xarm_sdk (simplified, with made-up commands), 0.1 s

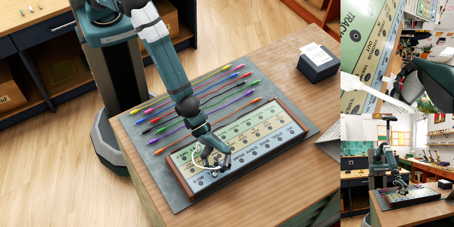R 806 119 100, 62 -42 -66, 57 82 0, 0, tips 18 37 105, 19 52 108, 7 43 68. Base. Camera 1245 -135 1147, -56 16 -81, 38 92 -7
arm.set_servo_cartesian([806.4, 118.6, 100.2, 179.9, 48.4, 145.4])
arm.set_gripper_position(0)
arm.move_thumb(17.6, 37.3, 105.5)
arm.move_index(19.3, 51.8, 107.6)
arm.move_middle(6.6, 43.3, 67.5)
base.move(0.0, 0.0, 0.0)

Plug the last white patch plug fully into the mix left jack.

arm.set_servo_cartesian([805.5, 118.5, 96.0, 179.9, 48.2, 145.6])
arm.move_thumb(19.5, 53.3, 96.5)
arm.move_index(22.3, 35.8, 96.6)
arm.move_middle(6.6, 43.3, 65.4)
